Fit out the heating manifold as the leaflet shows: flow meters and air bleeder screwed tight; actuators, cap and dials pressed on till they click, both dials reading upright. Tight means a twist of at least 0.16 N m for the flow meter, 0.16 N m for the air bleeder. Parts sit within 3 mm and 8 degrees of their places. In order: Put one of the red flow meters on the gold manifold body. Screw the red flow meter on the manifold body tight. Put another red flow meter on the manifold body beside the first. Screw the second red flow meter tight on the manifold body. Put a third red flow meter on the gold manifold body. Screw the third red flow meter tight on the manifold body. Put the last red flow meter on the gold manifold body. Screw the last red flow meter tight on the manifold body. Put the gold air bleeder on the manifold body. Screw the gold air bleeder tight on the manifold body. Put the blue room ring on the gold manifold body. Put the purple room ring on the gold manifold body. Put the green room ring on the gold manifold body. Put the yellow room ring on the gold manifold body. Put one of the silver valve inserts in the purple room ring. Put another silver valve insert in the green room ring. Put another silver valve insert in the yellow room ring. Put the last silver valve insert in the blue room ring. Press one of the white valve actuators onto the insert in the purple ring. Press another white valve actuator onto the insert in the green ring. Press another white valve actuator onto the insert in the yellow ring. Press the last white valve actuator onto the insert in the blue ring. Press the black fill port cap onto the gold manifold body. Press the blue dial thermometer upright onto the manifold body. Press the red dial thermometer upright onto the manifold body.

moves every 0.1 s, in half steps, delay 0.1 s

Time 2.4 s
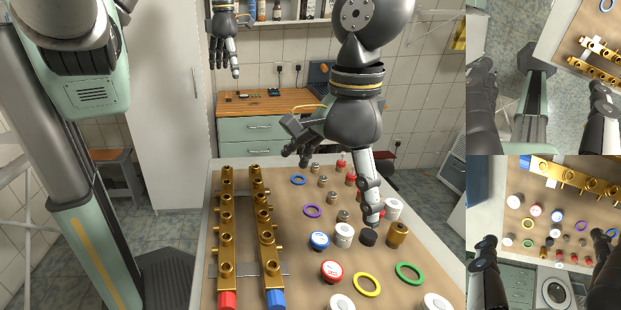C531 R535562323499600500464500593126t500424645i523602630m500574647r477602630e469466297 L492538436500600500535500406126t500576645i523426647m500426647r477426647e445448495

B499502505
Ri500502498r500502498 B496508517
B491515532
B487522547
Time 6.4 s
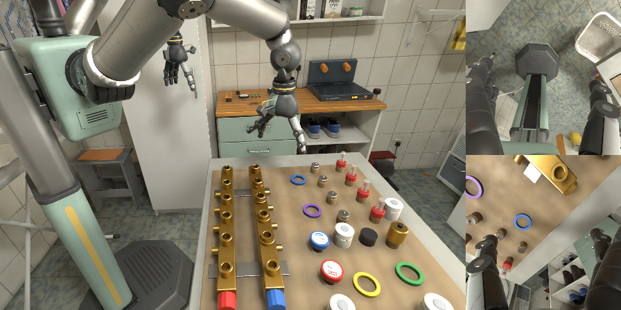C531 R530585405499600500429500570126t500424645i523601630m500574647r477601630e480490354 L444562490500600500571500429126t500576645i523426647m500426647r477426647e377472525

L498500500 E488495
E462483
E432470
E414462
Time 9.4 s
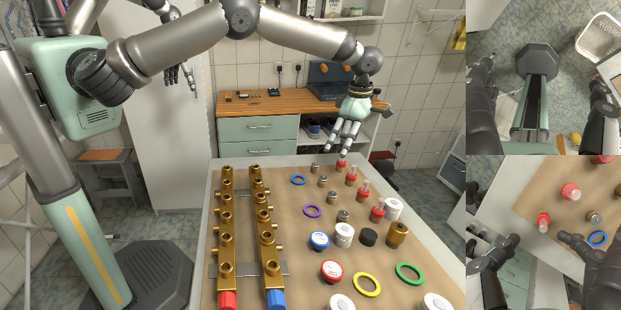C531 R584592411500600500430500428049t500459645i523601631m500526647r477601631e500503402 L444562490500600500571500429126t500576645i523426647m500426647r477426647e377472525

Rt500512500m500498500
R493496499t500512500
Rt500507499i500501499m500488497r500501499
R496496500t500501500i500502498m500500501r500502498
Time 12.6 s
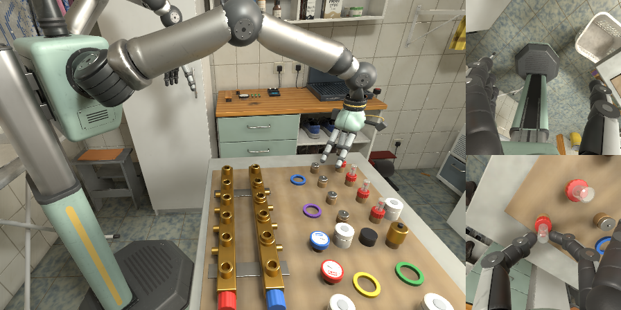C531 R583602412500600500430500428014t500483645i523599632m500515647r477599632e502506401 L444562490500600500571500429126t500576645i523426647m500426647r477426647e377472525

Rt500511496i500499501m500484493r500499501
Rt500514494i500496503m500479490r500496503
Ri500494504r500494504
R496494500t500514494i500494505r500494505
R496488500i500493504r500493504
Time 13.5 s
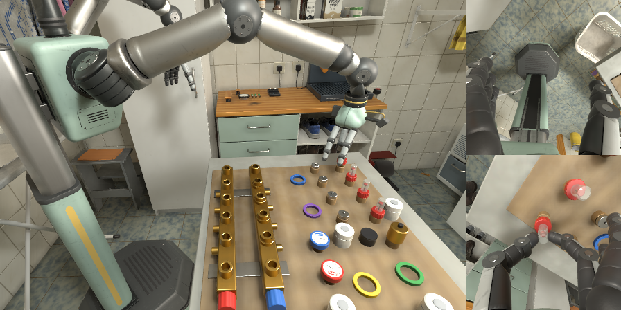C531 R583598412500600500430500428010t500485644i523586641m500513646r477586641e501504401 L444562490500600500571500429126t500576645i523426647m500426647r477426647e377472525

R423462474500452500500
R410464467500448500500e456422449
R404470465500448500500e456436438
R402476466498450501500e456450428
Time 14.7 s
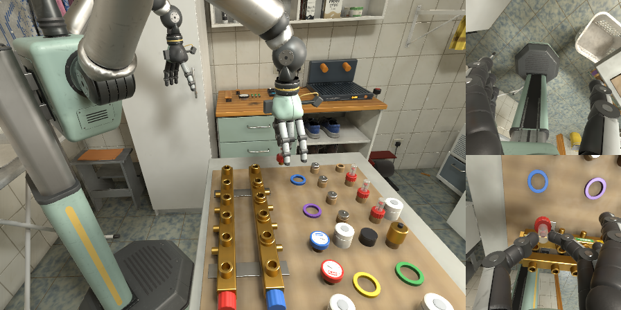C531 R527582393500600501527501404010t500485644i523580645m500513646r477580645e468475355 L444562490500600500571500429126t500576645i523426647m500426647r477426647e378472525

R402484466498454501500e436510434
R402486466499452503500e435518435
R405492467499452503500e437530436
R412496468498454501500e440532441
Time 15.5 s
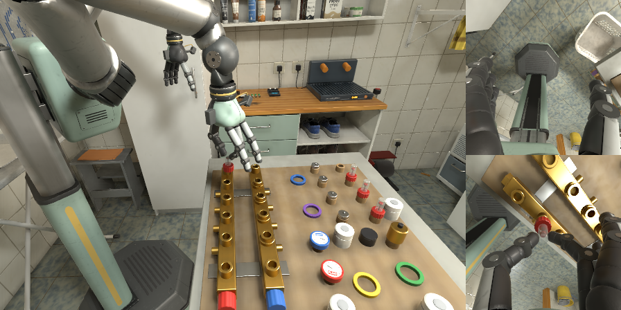C531 R490580380500600500579500439010t500485644i523580645m500513646r477580645e440484329 L444562490500600500571500429126t500576645i523426647m500426647r477426647e378472525

hold
hold
hold
R496500500
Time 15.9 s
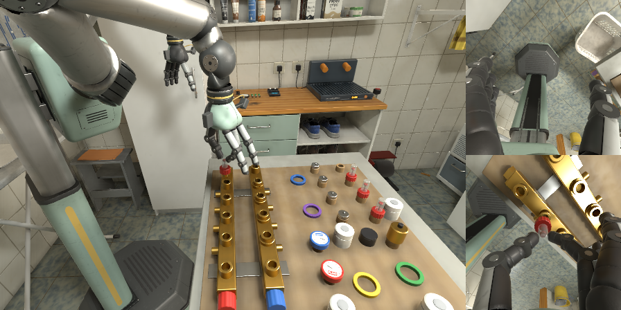C531 R489581380499600500580501440010t500485644i523580645m500513646r477580645e440486328 L444562490500600500571500429126t500576645i523426647m500426647r477426647e378472525

R497504497499498498500
R498508496499494498500
R498508496500494500500
R499508498500494500500
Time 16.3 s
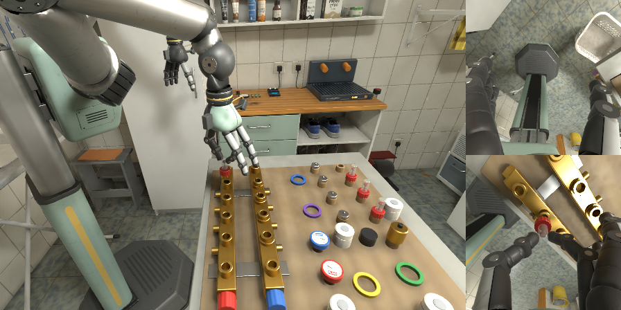C531 R489582379500600500581500442010t500485644i523580645m500513646r477580645e440486328 L444562490500600500571500429126t500576645i523426647m500426647r477426647e378472525

R499508498
R497508499
R496508500
R496508500
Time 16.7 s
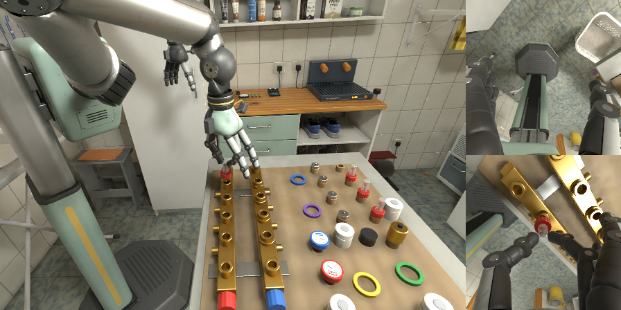C531 R489584379500600500583500444010t500485644i523580645m500513646r477580645e441487328 L444562490500600500571500429126t500576645i523426647m500426647r477426647e378472525

R496508500
R496508502
R496508502
R496508500
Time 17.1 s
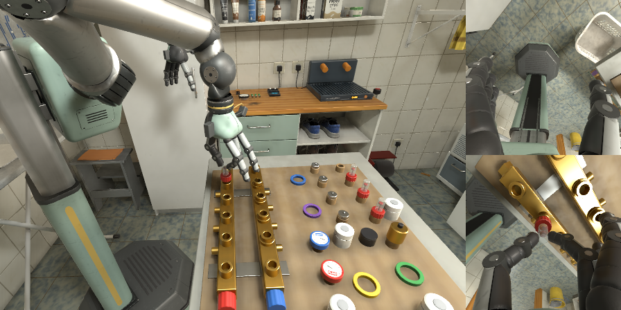C531 R489586379500600500583500444010t500485644i523580645m500513646r477580645e442488327 L444562490500600500571500429126t500576645i523426647m500426647r477426647e378472525

R496506500
R496496500
hold
hold
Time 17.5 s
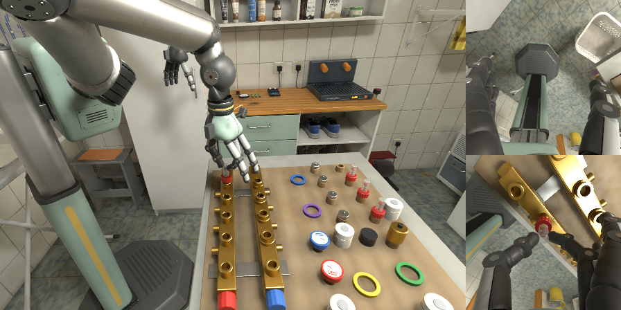C531 R489587379500600500583500444010t500485644i523580645m500513646r477580645e443488327 L444562490500600500571500429126t500576645i523426647m500426647r477426647e378472525

R496498500
hold
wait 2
R496500500500504500500
R496500500500510500500
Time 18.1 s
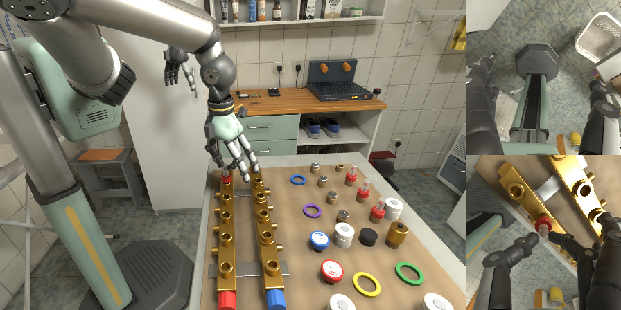C531 R489587379500600500582500443010t500485644i523580645m500513646r477580645e443488327 L444562490500600500571500429126t500576645i523426647m500426647r477426647e378472525

R496500500500522500500
R496500500500556500500
R496500500500590500500
R496500500500608500500
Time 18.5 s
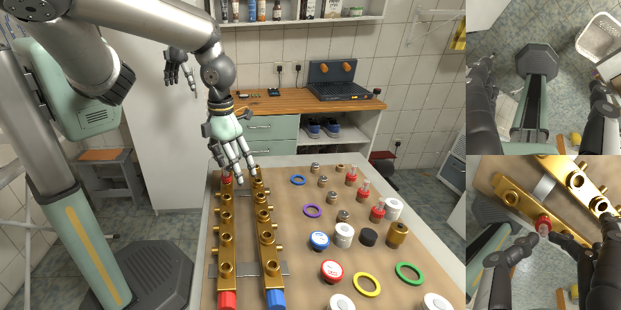C531 R489587379500600500561500421010t500485644i523580645m500513646r477580645e443488327 L444562490500600500571500429126t500576645i523426647m500426647r477426647e378472525

R496500500501610502500
R496500500501608502500
R496500500500610500500
R496500500500610500500
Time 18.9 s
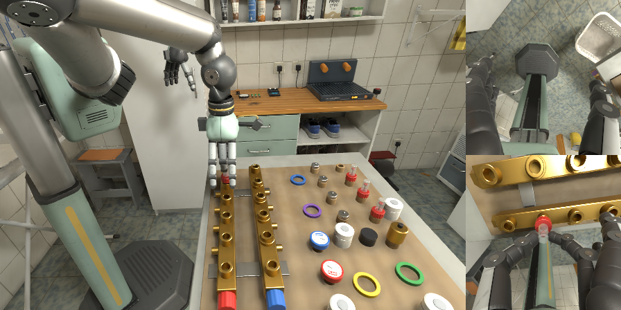C531 R489587379499600500485500401010t500485644i523580645m500513646r477580645e443489327 L444562490500600500571500429126t500576645i523426647m500426647r477426647e378472525

R496500500500610500500
R496500500500608500500
R496500500500608500500
R496500500500608500500
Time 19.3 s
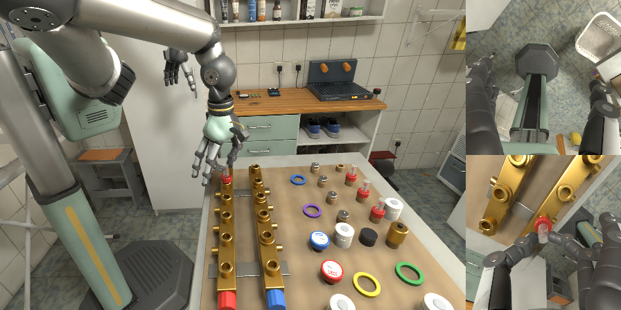C531 R489587379500600500417500444010t500485644i523580645m500513646r477580645e443491326 L444562490500600500571500429126t500576645i523426647m500426647r477426647e378472525

R496500500500610500500
R496500500500610500500
R496500500502608499500e504514494
R496500500502608499500
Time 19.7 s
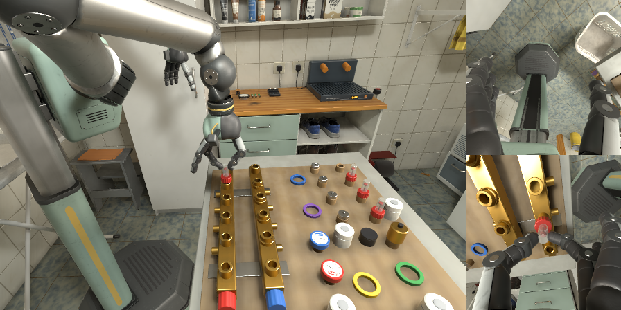C531 R489588379500600500405500532010t500485644i523580645m500513646r477580645e443493325 L444562490500600500571500429126t500576645i523426647m500426647r477426647e378472525

R496500500501608502500
R496500500501610502500
R496500500500608500500e498484510
R496498500500610500500
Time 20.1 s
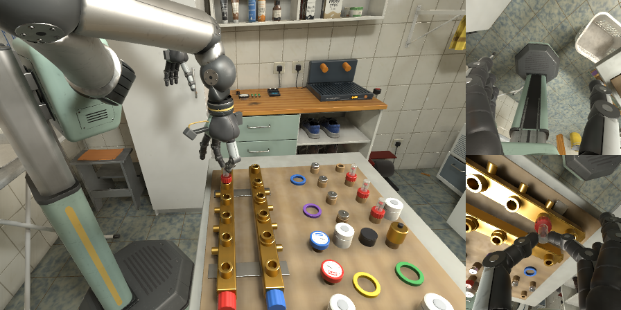C531 R489588379500600500459500591010t500485644i523580645m500513646r477580645e443492325 L444562490500600500571500429126t500576645i523426647m500426647r477426647e378472525

R496498500500608500500e503492507
R496500500500608500500
R496498500500608500500
R496498500502610499500
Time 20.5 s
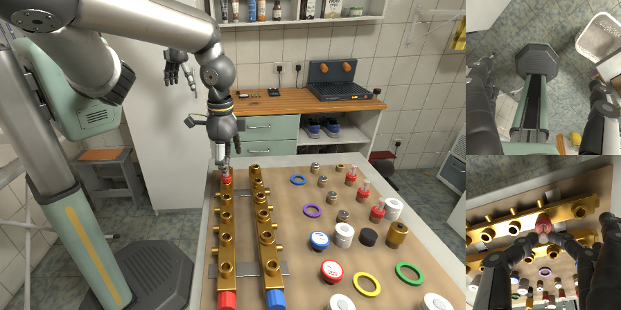C531 R489588379500600499529500596010t500485644i523580645m500513646r477580645e444491326 L444562490500600500571500429126t500576645i523426647m500426647r477426647e378472525

R496498500502608499500
R496498500500608500500
R496498500501608502500
R496498500501610502500
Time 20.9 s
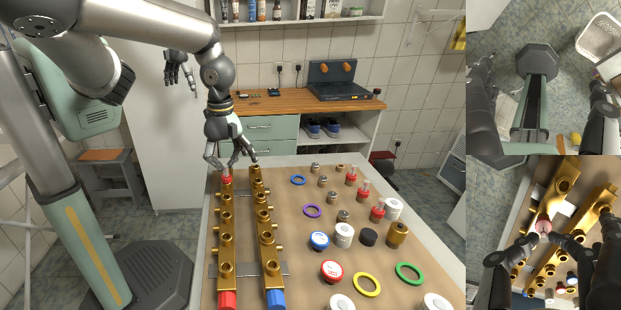C531 R489588379500600500589500545010t500485644i523580645m500513646r477580645e444492325 L444562490500600500571500429126t500576645i523426647m500426647r477426647e378472525

R496498500500602500500
R496498500500564500500
R496498500500524500500
hold
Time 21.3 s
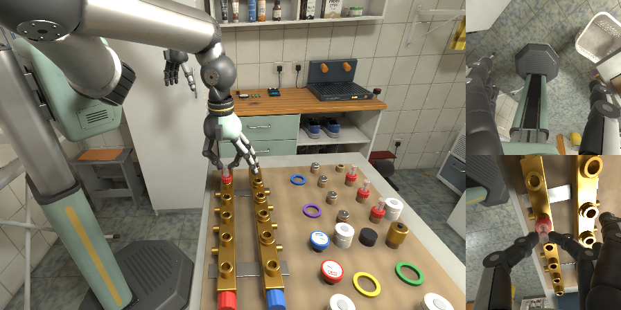C531 R489588379500600500599500486010t500485644i523580645m500513646r477580645e444493325 L444562490500600500571500429126t500576645i523426647m500426647r477426647e378472525

hold
R496498500500496500500t500510496i500499500m500484494r500499500
Rt500503499m500495498
R496498500500496500500t500499500i500501500m500500499r500501500
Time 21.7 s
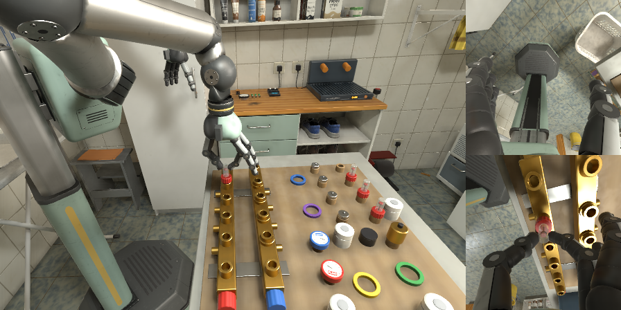C531 R489588379499600500599500487011t500485644i523579645m500514646r477579645e444493325 L444562490500600500571500429126t500576645i523426647m500426647r477426647e378472525

R496498500500494500500i500501500m500500499r500501500
R496498500500490500500t500499500m500500499
R497498499499482498500t500499500m500499500
R497498499499446498500t500497500m500501500
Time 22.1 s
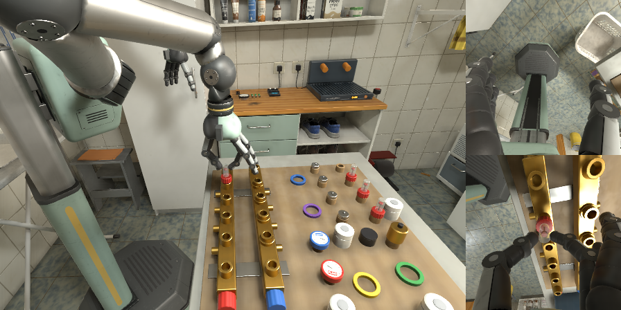C531 R489588379499600500600501493014t500484644i523580645m500516646r477580645e444493325 L444562490500600500571500429126t500576645i523426647m500426647r477426647e378472525

R496498502500410500500t500496500m500502500
R496498502500396500500t500497500m500503500
R497498499500392500500m500502500
R497498499500390500500t500499500i500509495r500509495
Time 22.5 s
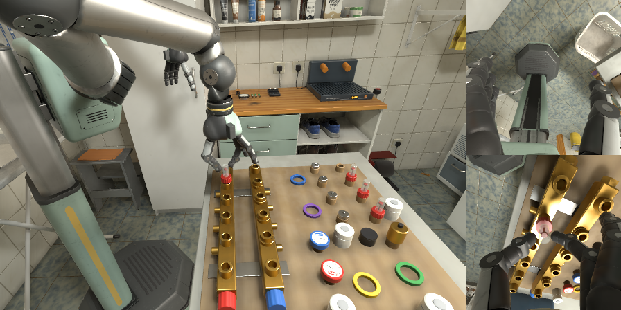C531 R489588379500600500583500555020t500481644i523580645m500518646r477580645e444492325 L444562490500600500571500429126t500576645i523426647m500426647r477426647e378472525

R498498501500390500500t500498500i500516490r500516490
R498498501499392498500i500516489r500516489
R497498499499390498500i500511492r500511492
R496498500500392500500i500509493m500501500r500509493
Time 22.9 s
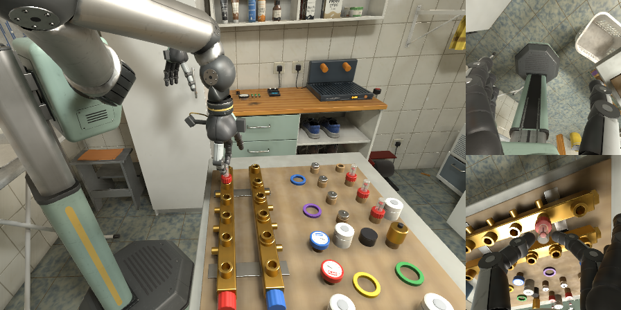C531 R489588379500600500516500599022t500479644i523595635m500519646r477595636e443490326 L444562490500600500571500429126t500576645i523426647m500426647r477426647e378472525

R496498500500392500500
R497498499500392500500i500504497r500504497e503502501
R497500499500390500500
R498500501499392498500
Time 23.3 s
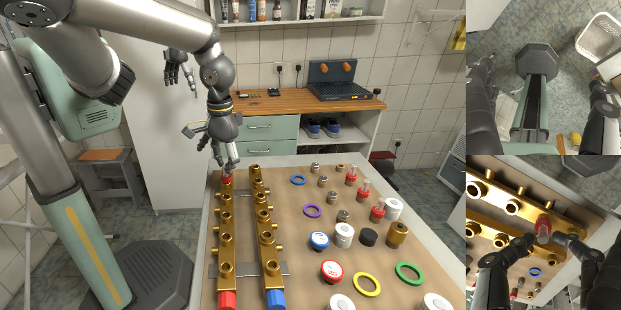C531 R489588379500600500438500578023t500479644i523602629m500520646r477602629e443490327 L444562490500600500571500429126t500576645i523426647m500426647r477426647e378472525

R498498501499394498500
R496496500500392500500i500501499
R496498500500392500500
R497498499499390498500r500501499
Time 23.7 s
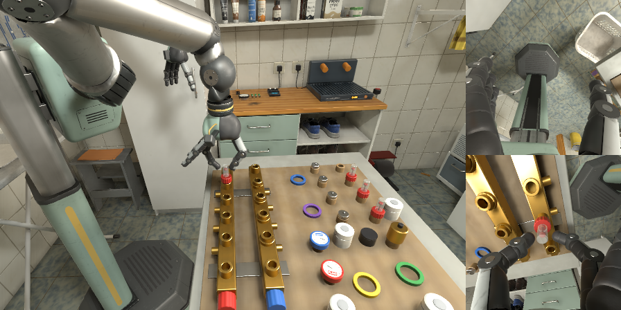C531 R489588379499600500400499510023t500479644i523602630m500520646r477602630e443488327 L444562490500600500571500429126t500576645i523426647m500426647r477426647e378472525

R498498501499390498500
R498498501500392500500
R497498499500390500500
R497498499499392498500
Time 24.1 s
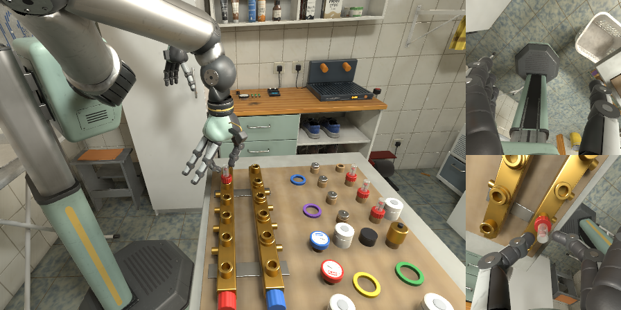C531 R489588379499600500426500433023t500479644i523601630m500520646r477601630e443487328 L444562490500600500571500429126t500576645i523426647m500426647r477426647e378472525

R496498500499390498500
R496498502500392500500
R496498500500390500500
R497498499500390500500e507516491
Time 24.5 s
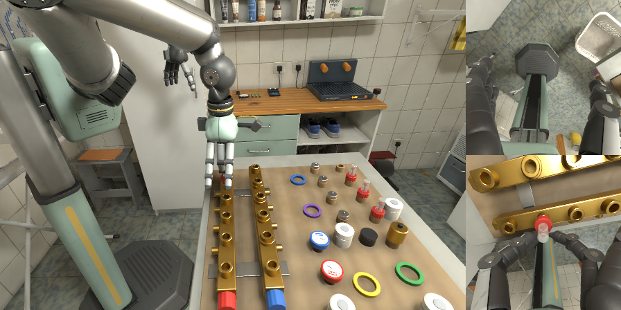C531 R489588379499600500498500400023t500479644i523601630m500520646r477601630e442485329 L444562490500600500571500429126t500576645i523426647m500426647r477426647e378472525

R497498499500390500500e508528483
R498498501500392500500
R497498499499400498500
R496496502499436498500
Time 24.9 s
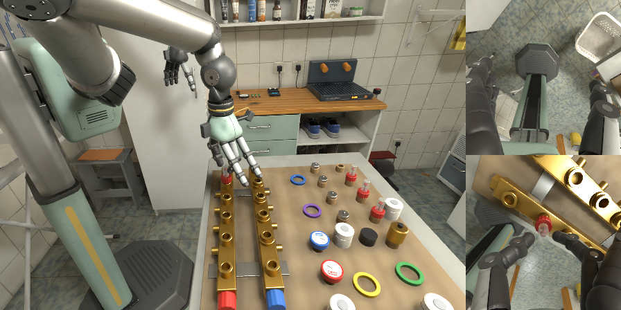C531 R489588379499600500572500430023t500479644i523601630m500520646r477601630e443488328 L444562490500600500571500429126t500576645i523426647m500426647r477426647e378472525

R496496502500478500500
hold
hold
hold
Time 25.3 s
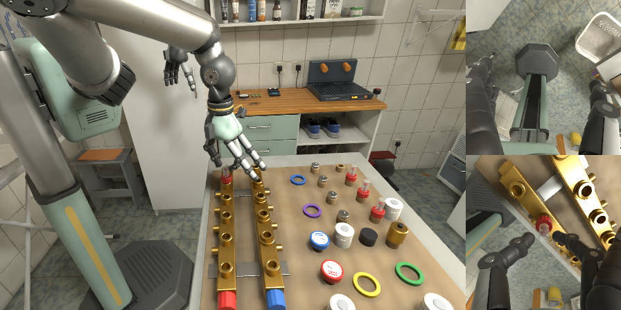C531 R489587379500600500584500445023t500479644i523601630m500520646r477601630e443487328 L444562490500600500571500429126t500576645i523426647m500426647r477426647e378472525

hold
hold
R497500499
R497500499
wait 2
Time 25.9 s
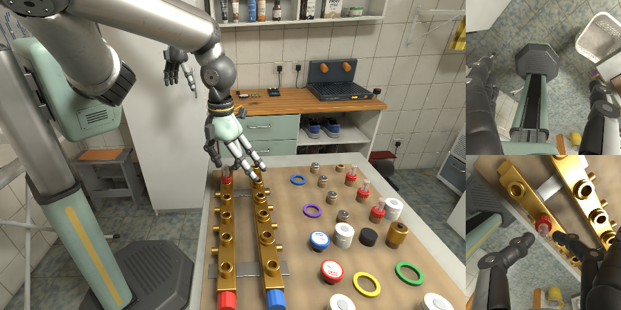C531 R489588379500600500583500445023t500479644i523601630m500520646r477601630e443487328 L444562490500600500571500429126t500576645i523426647m500426647r477426647e378472525

Rt500502500m500498500
R496498500500502500500t500504500m500496500
R496498502500504500500
R498498501500504500500t500504500m500496500
R497498499500508500500t500504500m500496500
R497498499500520500500t500499500m500499500
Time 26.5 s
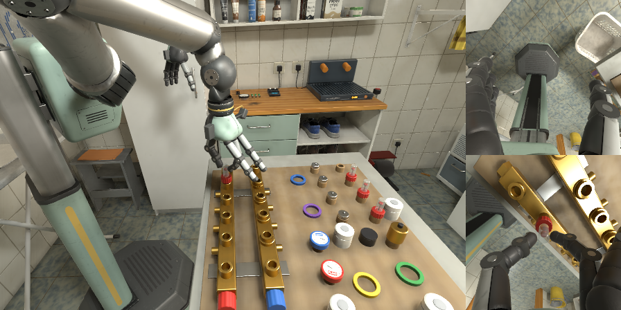C531 R489588379499600500582500443016t500482644i523601630m500516646r477601630e443487328 L444562490500600500571500429126t500576645i523426647m500426647r477426647e378472525

R497498499500554500500t500504499i500500499m500493498r500500499
R498498501500588500500t500509497i500497502m500485494r500497502
R496498502500604500500t500514494i500494505m500479490r500494505
R496498502500610500500i500494504m500481491r500494505
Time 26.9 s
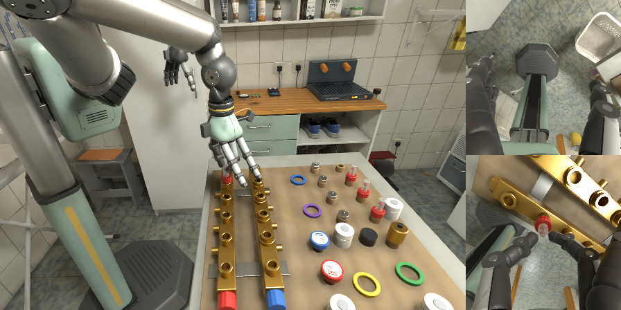C531 R489588379499600500546500411011t500484644i523597634m500513646r477597634e443488328 L444562490500600500571500429126t500576645i523426647m500426647r477426647e378472525

R498498501500608500500t500514494i500496503m500480491r500495503
R497498499500610500500i500497502r500496502
R497498499499610498500r500497502
R497498499500610500500i500499500r500493504
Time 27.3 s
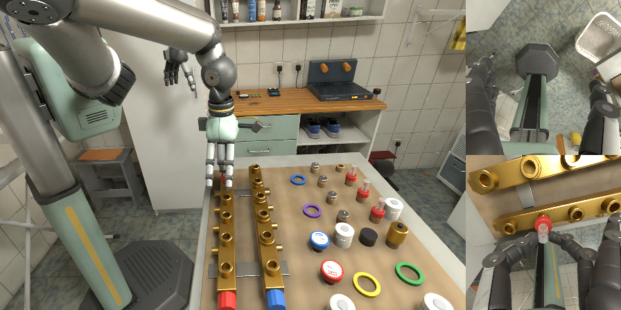C531 R489588379499600500476500403010t500485644i523589640m500513646r477590639e443489327 L444562490500600500571500429126t500576645i523426647m500426647r477426647e378472525

R497498499500608500500e506512493
R497498499500608500500
R497496499500608500500r500496502
R497496499500610500500
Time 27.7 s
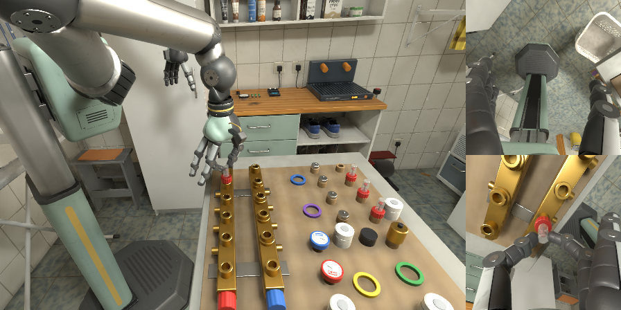C531 R489588379500600500408500460010t500485644i523584643m500513646r477584643e444492326 L444562490500600500571500429126t500576645i523426647m500426647r477426647e378472525

R497498499500610500500r500496502
R497498499500610500500
R496496500500610500500
R496496500500608500500
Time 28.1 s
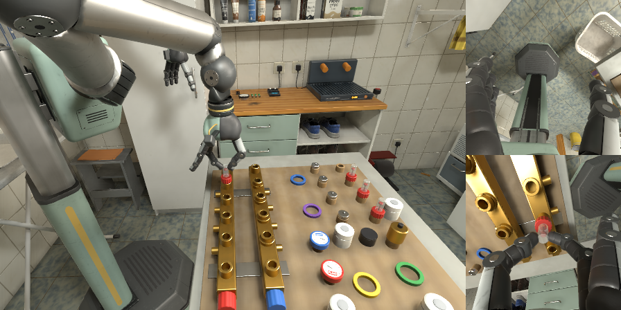C531 R489588379500600500405500531010t500485644i523583643m500513646r477580644e444492325 L444562490500600500571500429126t500576645i523426647m500426647r477426647e378472525

R496496500500608500500
R496496500500610500500
R496496500500610500500e498486505
R496496500502608499500e493480509
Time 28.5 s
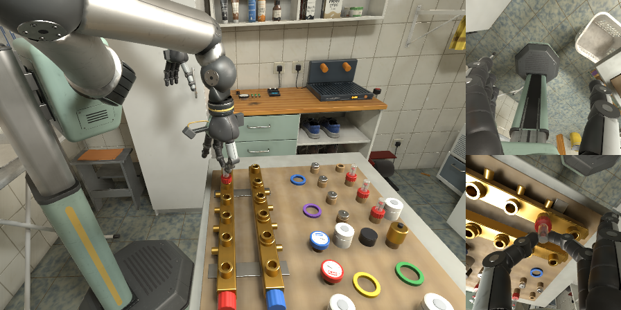C531 R489588379500600500458500591010t500485644i523583643m500513646r477580645e444493325 L444562490500600500571500429126t500576645i523426647m500426647r477426647e378472525

R496496500500610500500
R496496500500610500500
R496496500500610500500
R496496500500610500500
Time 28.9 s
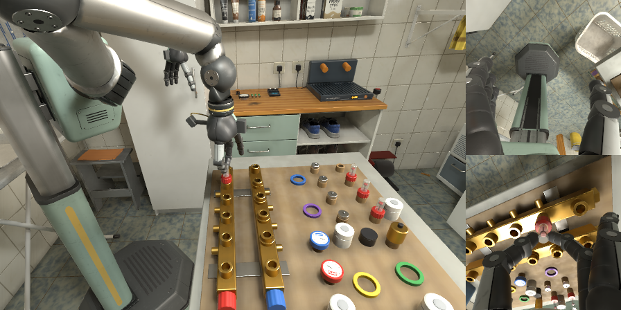C531 R490588379500600500538500593010t500485644i523583643m500513646r477580645e444491326 L444562490500600500571500429126t500576645i523426647m500426647r477426647e378472525

R496496500502608499500
R496496500502610499500
R496496500500610500500
R496496502500600500500
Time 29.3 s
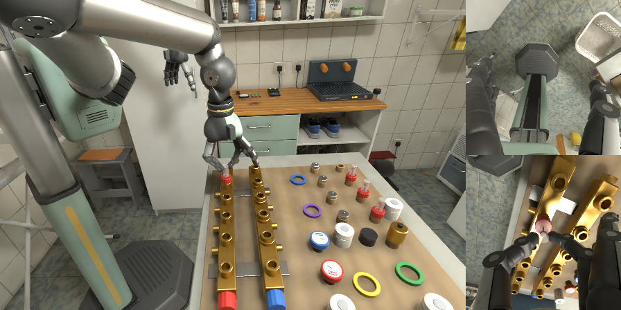C531 R489588379500600500597500525010t500485644i523583643m500513646r477580645e444493325 L444562490500600500571500429126t500576645i523426647m500426647r477426647e378472525

R496496502500562500500
R496496502500522500500
Rt500511496m500483493r500498500
Rt500506498m500489496
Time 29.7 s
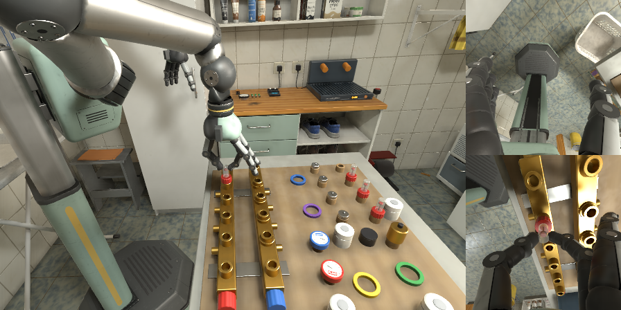C531 R489588379500600500599500487010t500485644i523583643m500513646r477580645e444493325 L444562490500600500571500429126t500576645i523426647m500426647r477426647e378472525

Rt500504499i500504498m500494498r500499500
Rt500502499i500501499m500498499r500501500
R496496500500498500500t500500499i500499500m500499500r500502500
R497498499500496500500i500499501m500500499
R498498501500496500500t500499499m500500499
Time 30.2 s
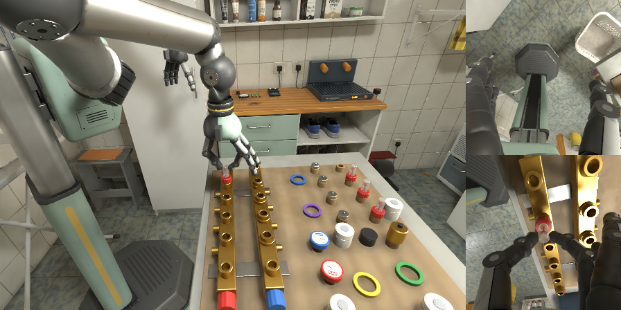C531 R489588379500600500599500488013t500484644i523584643m500515647r477579645e444493325 L444562490500600500571500429126t500576645i523426647m500426647r477426647e378472525

R498498501500492500500t500499500m500500499
R496498500500482500500t500497500i500502499m500503500r500504498
R496498500500446500500t500496500i500503498m500504500
R497498499500410500500m500503500
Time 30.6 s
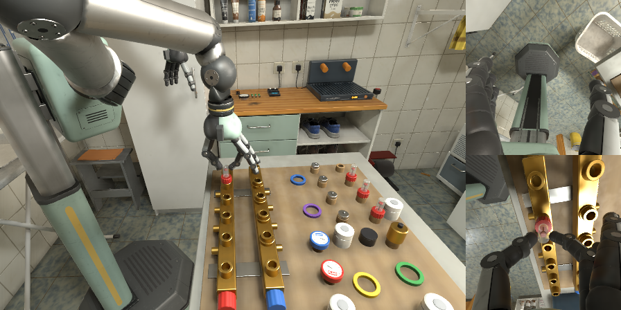C531 R489588379500600500600500496016t500483644i523584643m500516646r477580645e444493325 L444562490500600500571500429126t500576645i523426647m500426647r477426647e378472525

R497498499500396500500i500507495r500509494
R496498500499392498500t500499501i500513491r500512492
R496498502499392498500t500499501i500512492m500501501r500513491
R498498501500390500500r500511492
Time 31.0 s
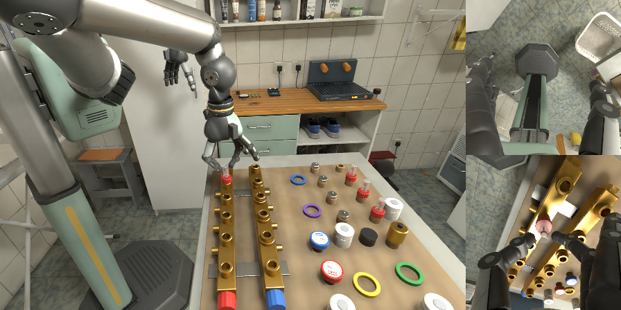C531 R489588379500600500570500571022t500479644i523592638m500519646r477591638e444491326 L444562490500600500571500429126t500576645i523426647m500426647r477426647e378472525

R497498499500390500500i500508493r500508494
R497498499500392500500i500506495r500506495
R497498499500392500500i500505495
R497498499499392498500
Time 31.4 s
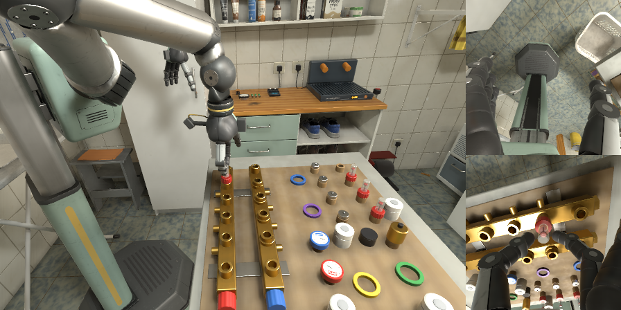C531 R489588379500600500505500600023t500479645i523600632m500520647r477600631e443490327 L444562490500600500571500429126t500576645i523426647m500426647r477426647e378472525

R496498500499392498500i500501499e500500500
R496498500500392500500i500504496
R498498501500390500500i500504496
R498498501499392498500
